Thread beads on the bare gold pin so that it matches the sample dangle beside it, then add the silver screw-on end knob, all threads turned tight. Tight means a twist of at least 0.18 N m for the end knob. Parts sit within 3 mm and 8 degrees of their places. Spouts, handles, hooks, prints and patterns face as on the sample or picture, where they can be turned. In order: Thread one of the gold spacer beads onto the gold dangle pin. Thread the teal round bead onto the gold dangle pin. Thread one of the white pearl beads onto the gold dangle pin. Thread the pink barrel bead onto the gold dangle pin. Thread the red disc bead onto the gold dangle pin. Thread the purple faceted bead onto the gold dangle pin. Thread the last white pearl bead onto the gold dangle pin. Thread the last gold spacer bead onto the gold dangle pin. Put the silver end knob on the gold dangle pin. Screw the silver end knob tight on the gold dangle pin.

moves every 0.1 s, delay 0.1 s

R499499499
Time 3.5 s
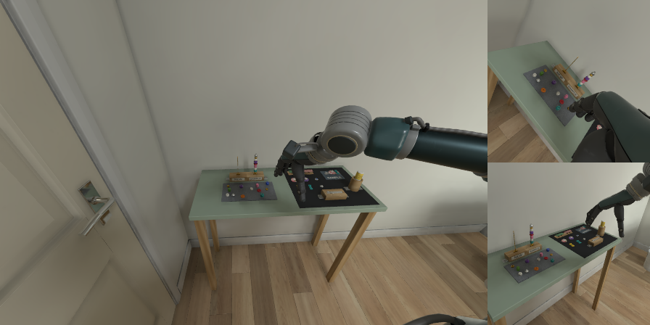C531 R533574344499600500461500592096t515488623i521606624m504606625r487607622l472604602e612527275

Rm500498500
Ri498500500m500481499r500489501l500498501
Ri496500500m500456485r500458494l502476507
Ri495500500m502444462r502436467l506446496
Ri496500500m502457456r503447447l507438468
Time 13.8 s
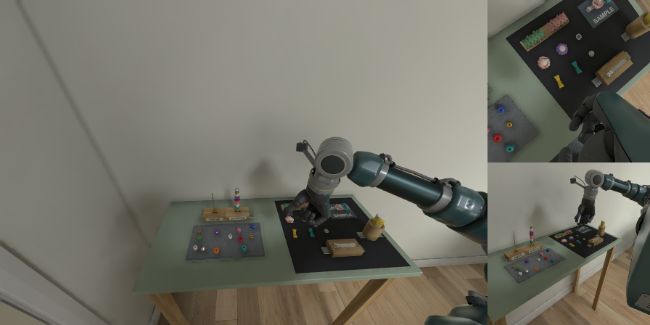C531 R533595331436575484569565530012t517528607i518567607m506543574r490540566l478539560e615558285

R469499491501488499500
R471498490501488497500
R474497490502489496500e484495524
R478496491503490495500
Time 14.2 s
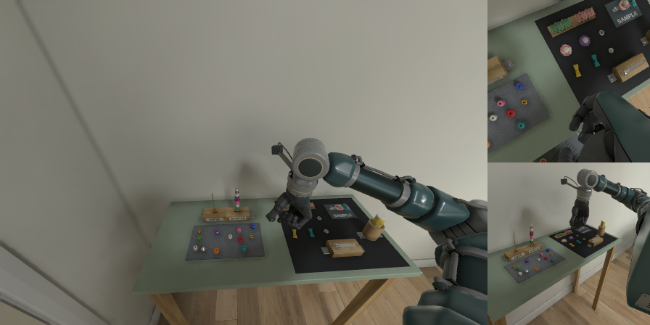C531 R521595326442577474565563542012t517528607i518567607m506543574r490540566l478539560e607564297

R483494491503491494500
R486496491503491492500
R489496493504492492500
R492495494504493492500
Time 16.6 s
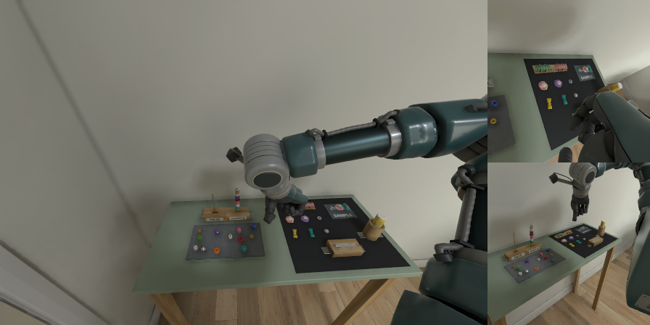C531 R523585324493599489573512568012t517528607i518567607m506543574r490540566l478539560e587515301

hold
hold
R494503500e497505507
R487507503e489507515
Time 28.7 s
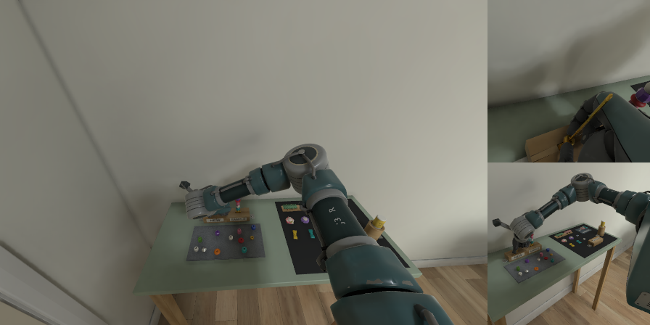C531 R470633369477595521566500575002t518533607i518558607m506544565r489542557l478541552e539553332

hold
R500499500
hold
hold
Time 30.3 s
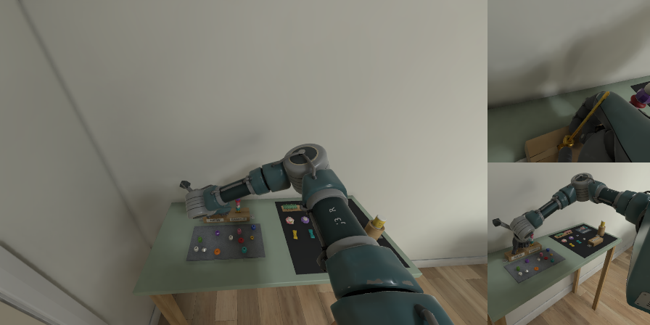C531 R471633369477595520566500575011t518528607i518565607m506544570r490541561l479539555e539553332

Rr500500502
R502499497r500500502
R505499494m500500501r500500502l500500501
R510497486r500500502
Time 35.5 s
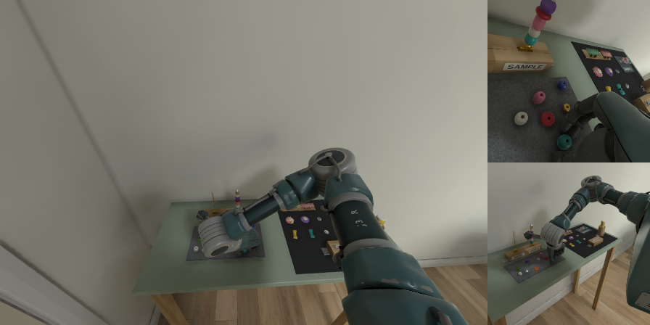C531 R501636332500600500573500569023t515528625i523567625m506566625r490541566l478539560e555555330

Rt500505500i500496500m500495500
Ri500496500m500495500
Ri500496500m500497500
Rt499499499i500495500m500500499
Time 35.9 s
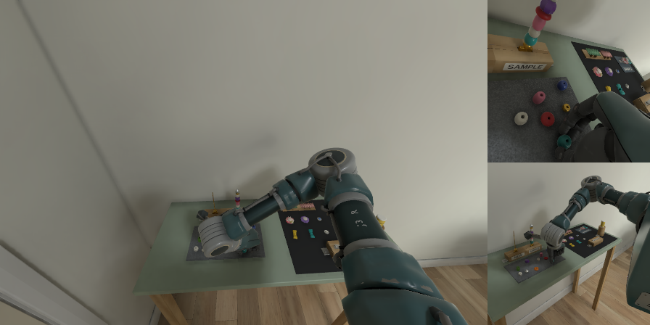C531 R501636332500600500573500569013t516533625i523562625m506561626r490541566l478539560e555555330

Ri500495500
Rt500506498i500499499m500496498l500500499
Rt501509498r500500497l501500498
Rt501508499l501500497
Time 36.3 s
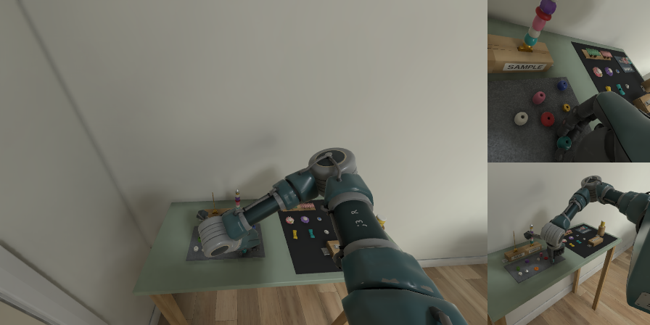C531 R501636332500600500573500569013t515532624i524558626m506560625r490541566l478539560e555555330

Rr500500497
Ri499498500r500500497l500501498
Rl500501498
Rm500496499r500501498
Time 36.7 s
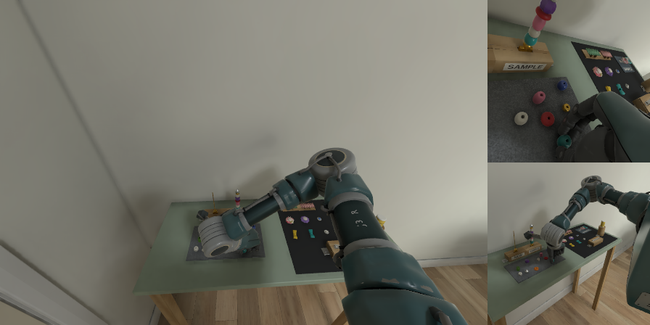C531 R501636332500600500573500569011t515534624i524561625m506560625r490540563l479539557e555555330

R499495499r500501498l500501498
R499488500t501506498i500497499
R496478503
R492470507500499500500
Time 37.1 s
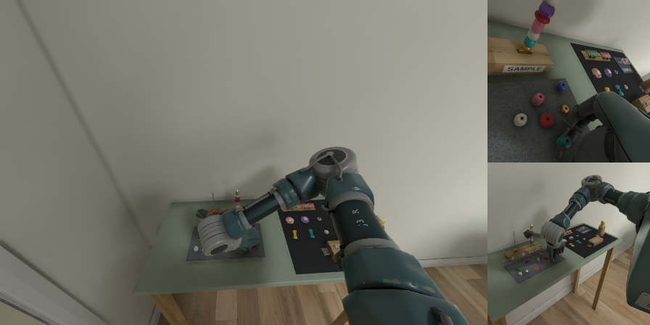C531 R500634332500600500573500569011t515534625i523560626m506560626r490541560l478540554e555553330

R485467516500498500500t501507498r500501499
R479467524500498500500
R475467528500498500500e486480499
R474467529501497500500
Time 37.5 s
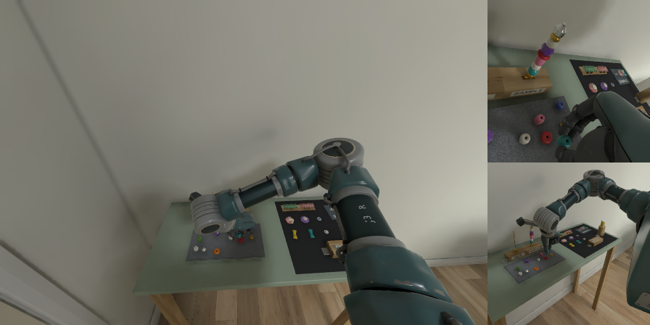C531 R495621339500600500571500570011t516534624i524560625m506560626r490542559l478541554e554547330

R475467529501497500500t500506499i499498499
R475467529500497500500
R475468529500497500500
R474471529501497500500
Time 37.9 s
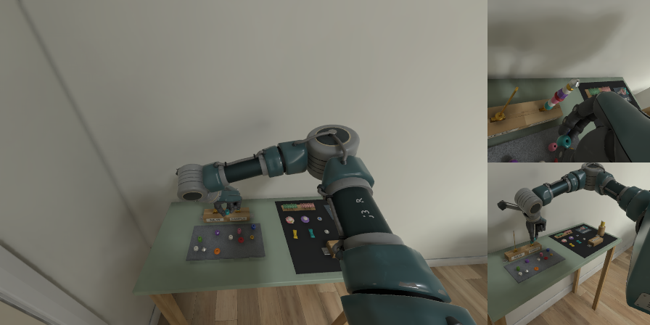C531 R484607351500600500568500573011t516534625i523560625m506560625r490542559l478541554e547540329

R475478529e477492499
R477487527501499501500t501507498m500496498e477494499
R482494520m500495498l501500499e482500500
R489499512t501508498i500497499r500500499
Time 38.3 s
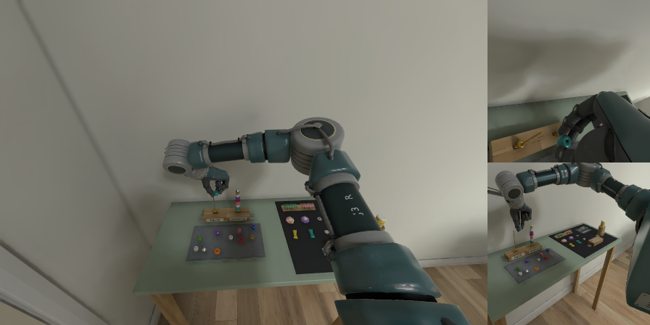C531 R474598364500600500566500575011t516534625i523560625m506560625r490542559l478541554e538536329

R495500504
Rr500500499l500501499
hold
hold
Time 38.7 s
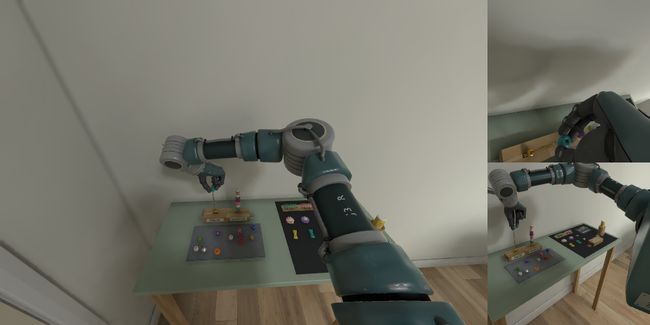C531 R471598367500600500566500575011t516534625i524560625m507559625r490542558l479541553e535537329

R498504501
R498507503
R498509502
R499508499
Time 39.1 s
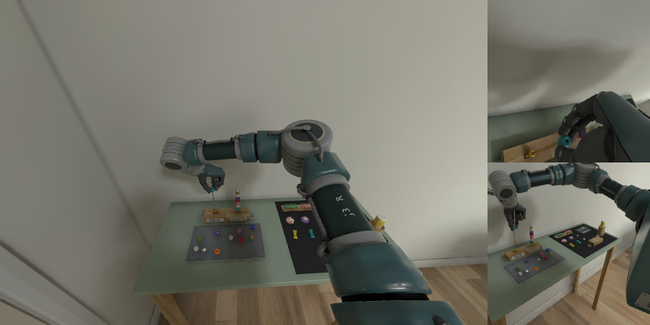C531 R471599368500600500566500575010t516534625i524560625m507559625r490542558l478542553e534538329

R500507498
R500507498501500501500
R500510498503500503500
R500514498505500505500
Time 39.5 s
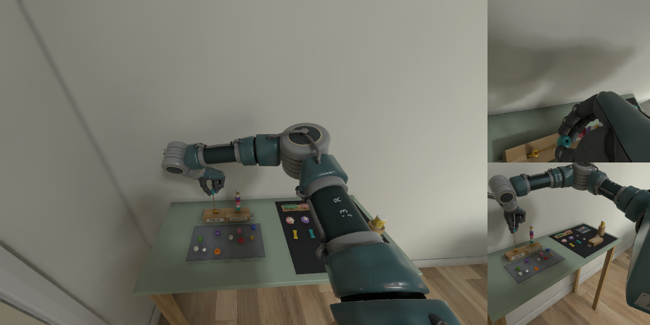C531 R470603368499600501566500575010t516534625i524560625m507559625r490542558l478542553e534540329

R501516498506500506500
R502515498506500507500
R501515497506500507500
R501516497506500507500e509506501
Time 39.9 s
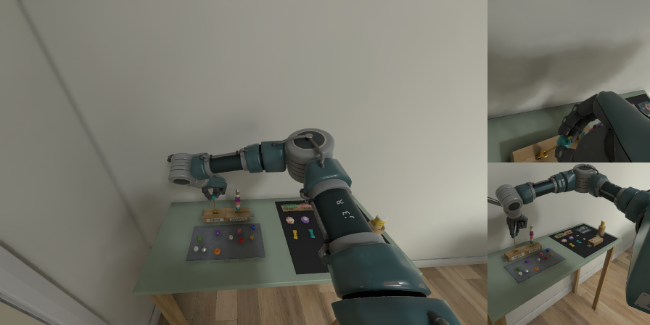C531 R471609368491599508566500575010t516534625i524560625m507559625r490542558l478542553e538543330

R500516497507500506500
R501515498507500506500
R501516498505500506500
R501516498504500505500
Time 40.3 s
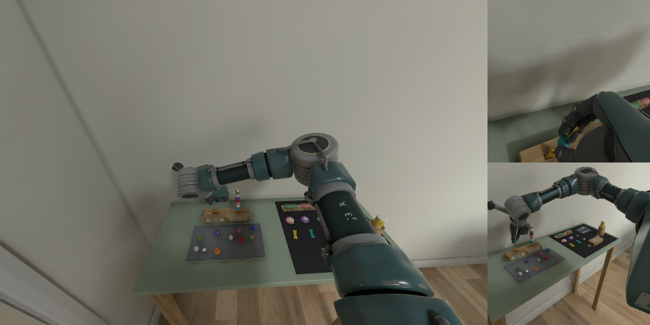C531 R471616368481597517566499575010t516534625i524560625m507559625r490542558l478542553e542546331

R500515499
R499515499
R499514499
R500511499
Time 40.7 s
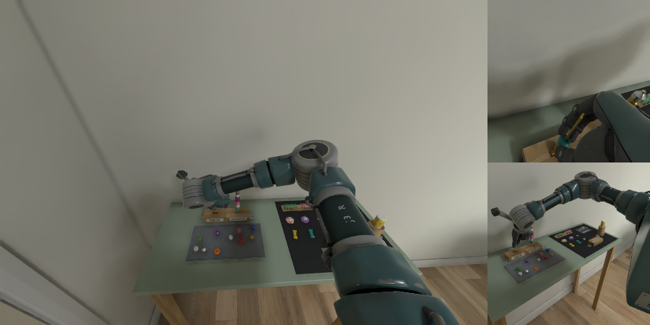C531 R471623368477595520566500575010t516534625i524560625m507559625r490542558l478542553e543550331

R500506499
R500502499
hold
hold
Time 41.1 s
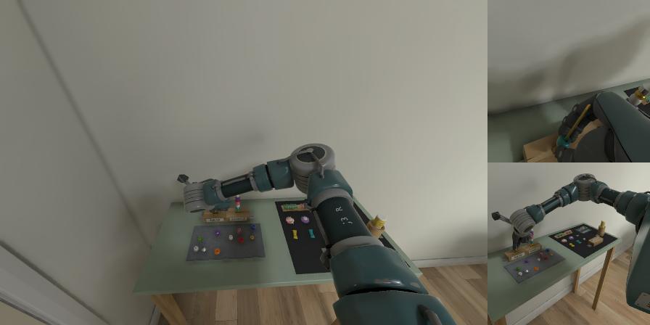C531 R471626368477595520566500575010t516534625i524560625m507559625r490542558l478542553e543552332

Rt500504499i500499500m500497499
Rt499500500i499500500m500500501
Rt500499500i500501500m500501500
Rt500499500i500502500m500502500
Rt500498500i500503500m500503500
Rt500497500i500503500m500503500
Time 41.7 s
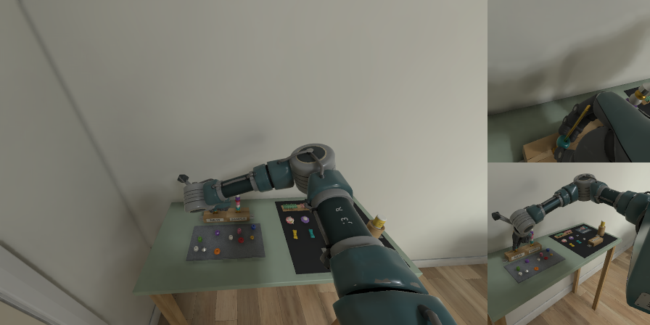C531 R471626368477595520566500575013t516532625i524561625m507560625r490542558l478542553e543552331

Rt500493499i500506500m500506500r500500502l500499502
R499499498t499495499r500500504l500500503
Ri500503500l500498505
Rr500500503l500499503
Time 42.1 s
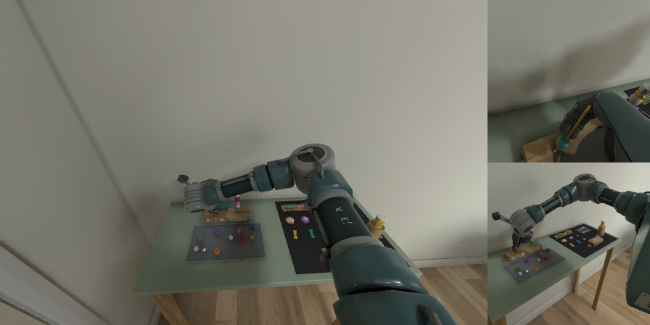C531 R471626368477595520566500575024t516527624i524567625m507566625r490542560l478541554e543552331

hold
Rr500500502l500500502
R502499498
R506498495r500500502
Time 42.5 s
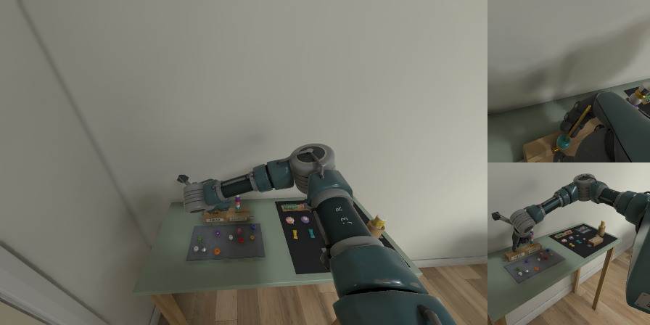C531 R471626368477595520566500575026t515526624i524568625m507567625r490542563l478540557e543552331

R511498490500498499500t500502500m500499500r500498502l501499501e510496499
R514498484500496498500t500506499i500498500m499496499r500498500l501500499e514493498
R513498481499492497500t500501500i500499500m500499500r500499501l501499501
R509500481498488495500m500501500
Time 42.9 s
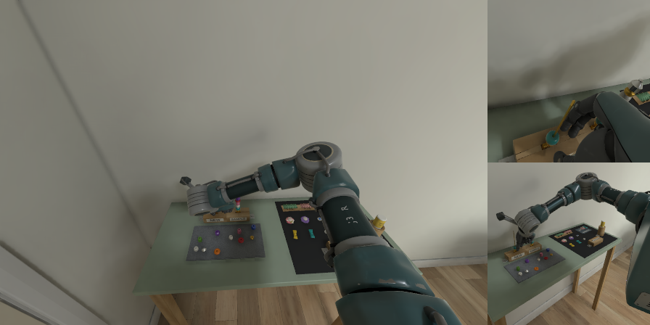C531 R475625364478595520564499577024t515528624i524567625m506566625r490540565l479539559e547550331

R506501482498485494500l500500501
R504503482498484493500r500500501
R504502482498483493500
R505502481497483494500e510492497
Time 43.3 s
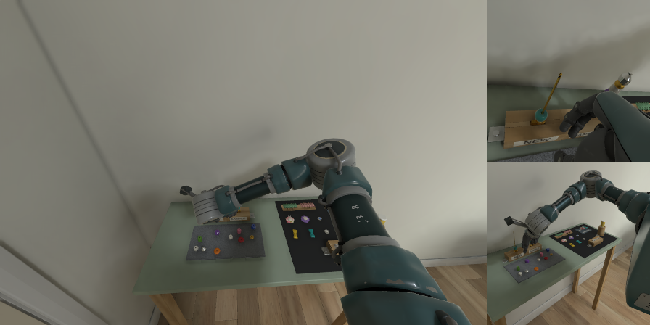C531 R478625357482597513547497588024t515528624i524567625m506567625r490540566l479539560e552548330

R505502481497484494500e509492497
R505502481498484493500
R504502481498484493500
R505502481497484494500
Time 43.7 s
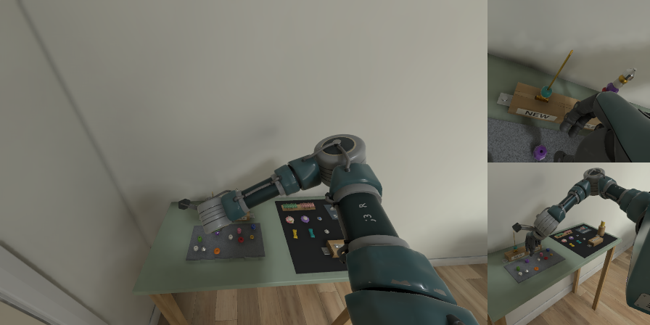C531 R481626349489599507524496597024t515527624i524567625m506567625r490540566l479539560e555546329

R505502482497484494500
R504502484498485494500
R502501487499488495500
R502501490499492497500
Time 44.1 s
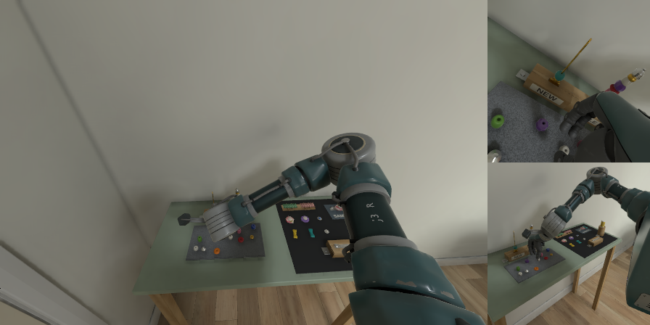C531 R483627342497600502501498600024t515527624i524567625m506567625r490540566l479539560e559544328

R501501494499496499500
R500500497
hold
hold
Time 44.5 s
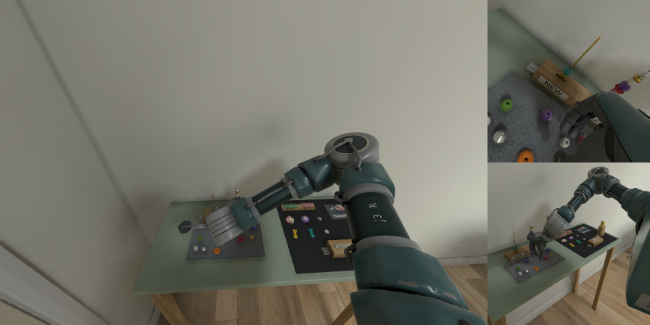C531 R484628339500600500493500600024t515527624i524567625m506567625r490540566l479539560e560544328

R503503502500500499500e501499500
R506507505e505501500
R509512507e507505499
R509515508
R506514505
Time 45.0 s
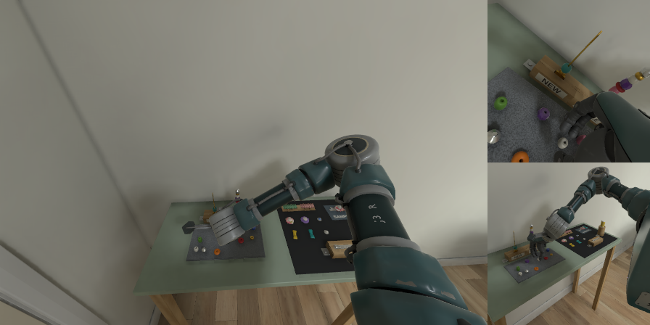C531 R486632341501600500493500600024t515527624i524567625m506567625r490540566l479539560e561546328

R502511501e504513501
R500507499e503511501
hold
hold
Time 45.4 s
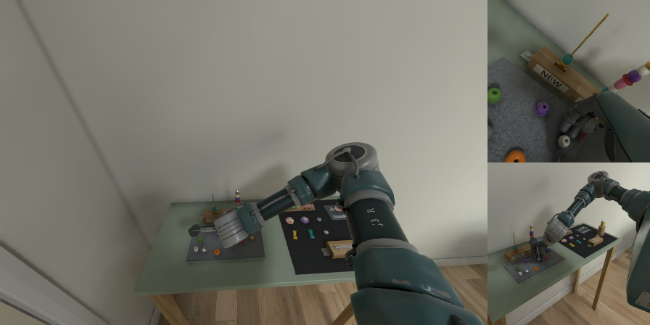C531 R488637343500600500494500600024t515527624i524567625m506567625r490540566l479539560e563550328

Rt500502500i500498500m500497500
Rt500504500i500496500m500495500
Rm500495500
Rt500505500i500496500m500495500
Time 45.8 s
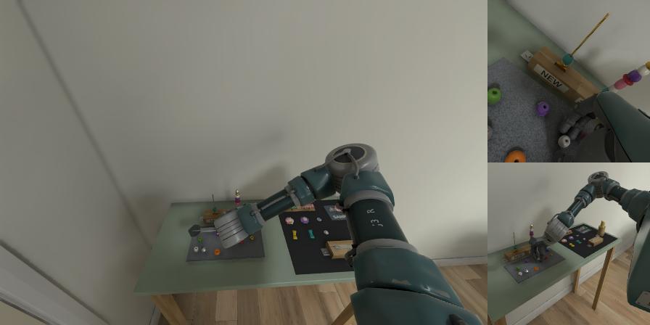C531 R488637343500600500493500600021t515528624i524564625m506564625r490540566l479539560e563551328

Rt500505500i500496500m500495500
Ri500496500m500495500
Rt500505500i500496500m500495500
Rt500506500i500495500m500495500
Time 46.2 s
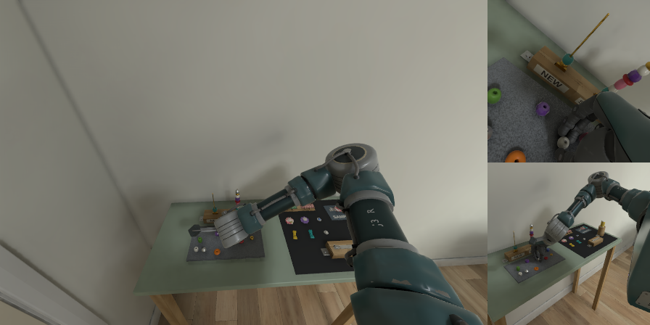C531 R488637343500600500493500600012t515531625i524559625m506558625r490540566l479539560e563551328

Rt500506500m500495500
Rt500502499i500495500m500499499
R500501499t500506498i499499499m500498498
Rt501511497i499497499m499496498r500500497l500500498
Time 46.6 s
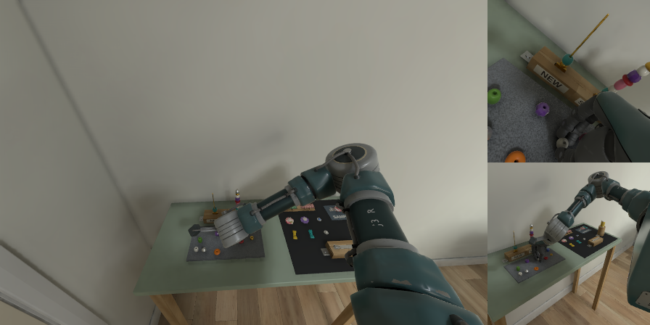C531 R488637343500600500493500600008t515532625i524556626m507555626r490540566l479539560e563551328

Ri499498499l501500497
Rr500500497
Ri499496498r500500497l501501497
Rt501509497r500500497
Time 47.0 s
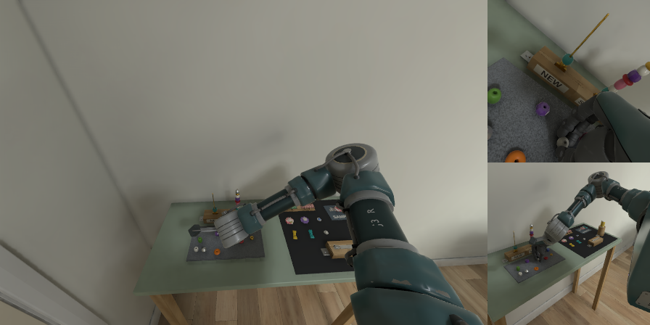C531 R488637343500600500493500600006t515534625i524557626m506555626r490540563l479539557e563551328

hold
R500499499r500500497l500500498
R500494499
R499486500500501500500
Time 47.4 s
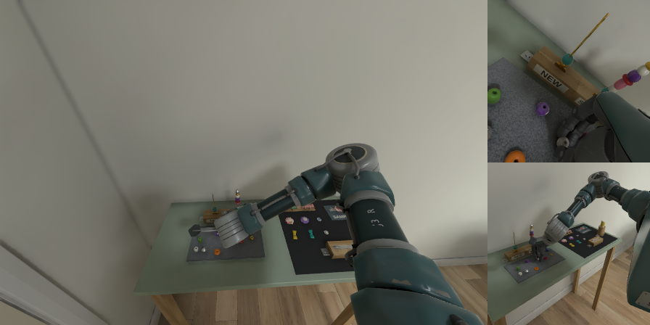C531 R488637343500600500494500600006t515534625i524557625m506555626r490540560l479540554e563551328

R497477501500503500500t500508498r499501498l500501498
R495471504500507500500
R492471508500512500500e490484500
R491473511500516500500r500502499e484485501
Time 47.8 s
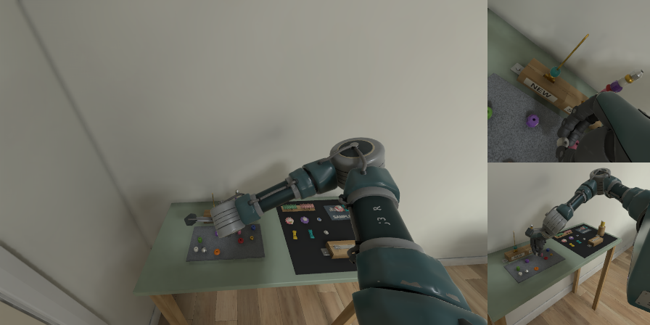C531 R487627345500600500501500600006t515534625i524557625m506555626r490541558l479541552e563547327

R490474513500518500500e481488502
R490474513500518500500e481489502
R490475513500518500500
R490475513501519500500
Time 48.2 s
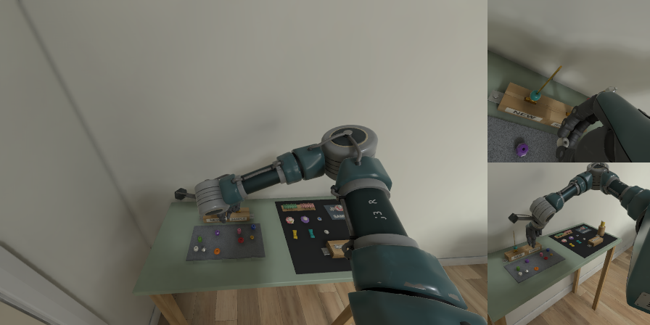C531 R483616350500600499526501597006t515534625i524557625m506555626r490543557l478541552e556540328

R489475513501519500500
R489475513500518499500
R489476514500518499500
R489478515500518500500
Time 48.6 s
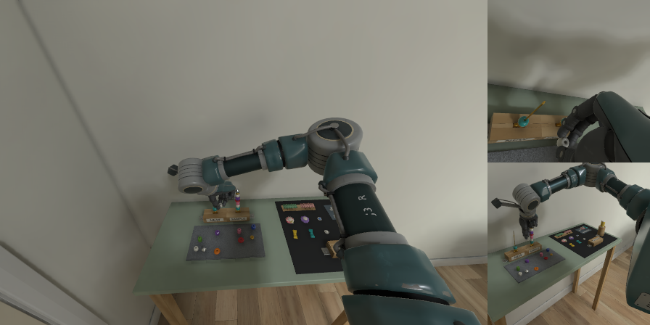C531 R479605357500600500551500586006t515534625i524557625m506555626r490543557l479541552e547536328

R487482519500514500500e476493499
R485486522501510500500e475496499
R486492519501505500500
R489499514
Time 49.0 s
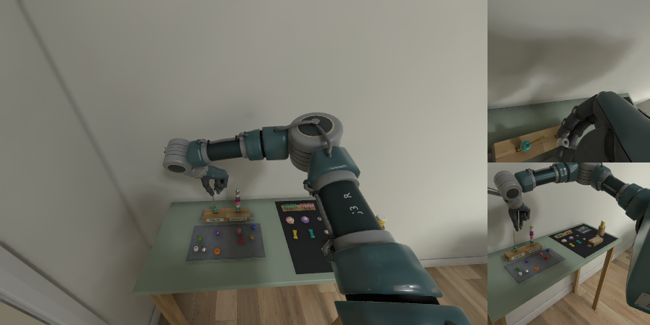C531 R473598365500600500567500575006t515534625i524557625m506555626r490543557l479541552e537534328

R494500507
hold
hold
hold
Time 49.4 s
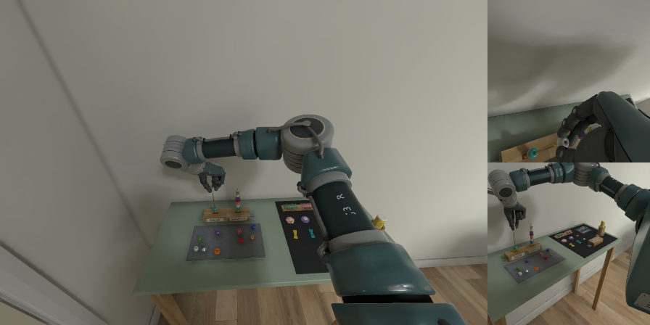C531 R471598368500600500567500575006t515534625i524557625m506555626r490543557l479541552e534535328

R499503500
R498506501
R498508500
R499508498
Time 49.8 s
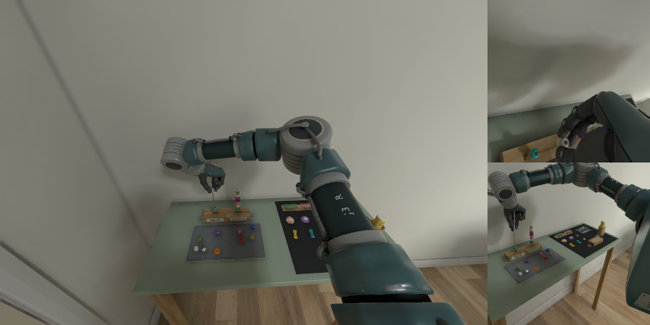C531 R471600369500600500567500575006t515534625i524557625m506555626r490543557l479541552e533536328

R500510498
R500512499
R500517499
R500523499
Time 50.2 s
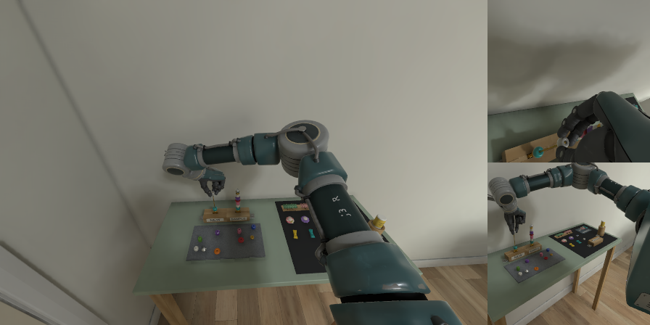C531 R471605369500600500567500575006t515534625i524557625m506555626r490543557l479541552e533538329

R499526498e496511502
R499526498
R499521499
R500517499
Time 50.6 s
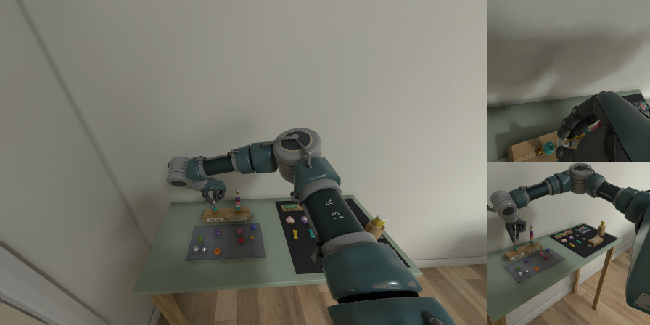C531 R471616368500600500567500575006t515534625i524557625m506555626r490543557l479541552e532543330

R500513498
R499511498t499508498m500496498
R499507499
hold
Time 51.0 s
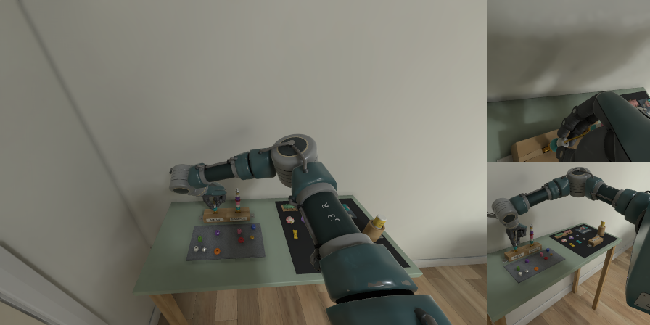C531 R471621368500600500567500575006t514534625i524557625m506555626r490543557l479541552e531546330

hold
hold
Rt500504499i500498500m500498499
Rt501500500i500501500m500499500
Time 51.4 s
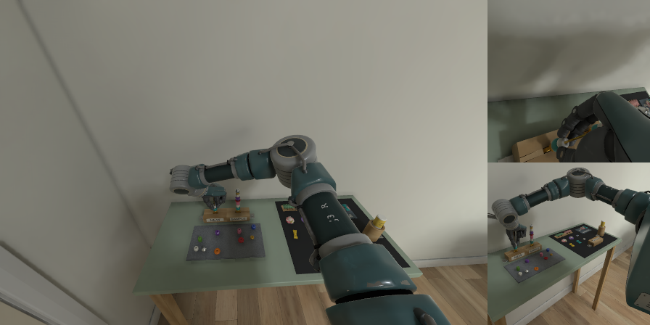C531 R471622369500600500567500575006t514534625i524557625m506555626r490543557l479541552e531547330

Rt500499500m500501500
Rt500498500i500502500m500502500
Rt500498500i500502500m500503500
Rt500497500i500503500m500503500
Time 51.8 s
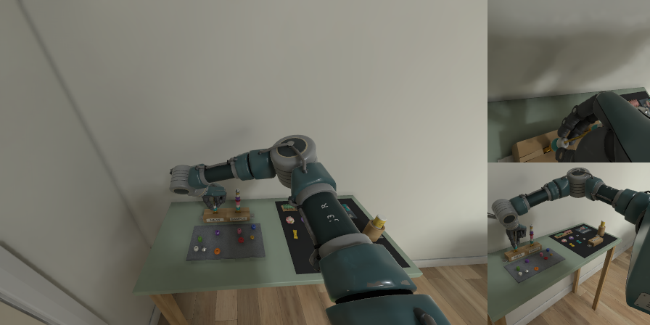C531 R471622369500600500567500575010t514532625i524558625m506556626r490543557l479541552e531547330

Rt500494500i500507500m500509500r500499502l500499502
Rt501496499i500506500r500500504l500499504
Rr500500504l500499503
Rr500499503l501498503
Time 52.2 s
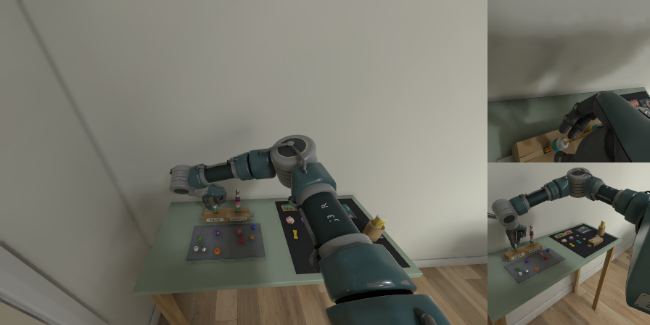C531 R471622369500600500567500575022t514527625i524565625m506565626r490542560l478540554e531547330

Rr500500502l501498503
Rt500501500r500500502
Rr500500502
Rr500500502l500500501
R501499497
R505498495r500500502l500501501
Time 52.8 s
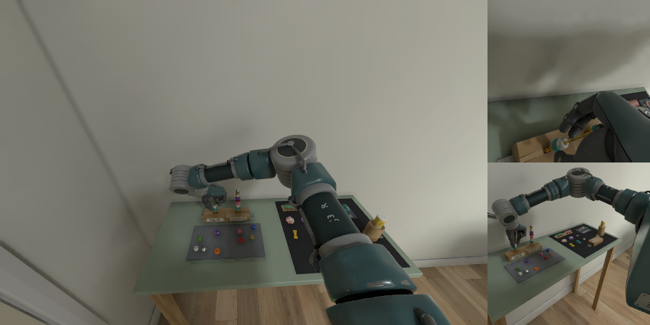C531 R471622369500600500567500575022t515528624i524565625m506566626r490542564l479538558e531547330

R510498490t500499500i500501500m500501499r500499501
R516499484r500499501l500501501
R522503476i500501500r500499501e522495500
R527508470
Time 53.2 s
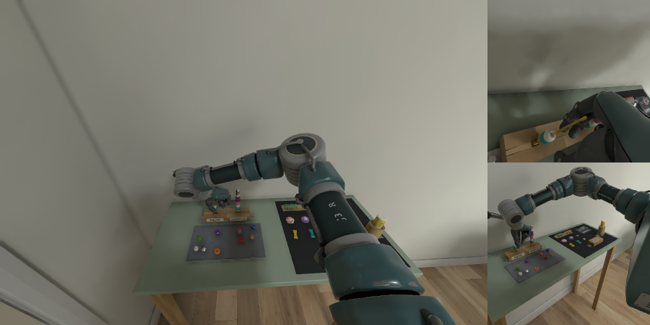C531 R476621364500600500567500575024t515527624i524566625m506567625r490541565l479539559e535546331

R527511468
R524511471500499500500
R518509477
R512506484
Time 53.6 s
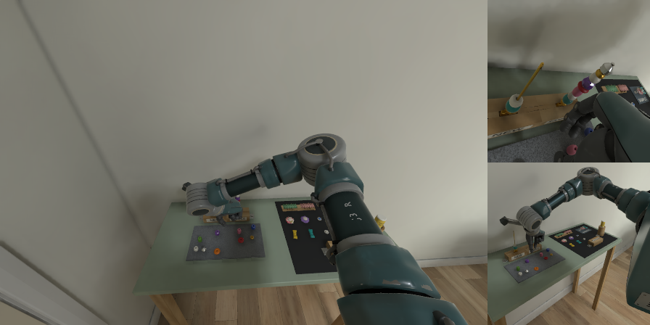C531 R487626352499600500566500575024t515527624i524566625m506567625r490540566l478539560e546546331

R506503491
R502501496
hold
hold
R503502499
